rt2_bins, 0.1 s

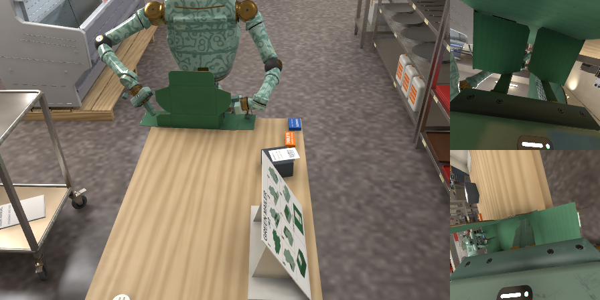R 493 -219 62, 49 59 -64, -6 -72 -70, 0. L 474 100 82, -7 -98 -17, 100 -7 1, 47. Base. Camera 2354 297 1176, -81 -7 -58, -6 100 -4

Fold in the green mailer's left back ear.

0 144 129 130 128 128 128 255 128 128 127 128 128 128 143 128 128 128
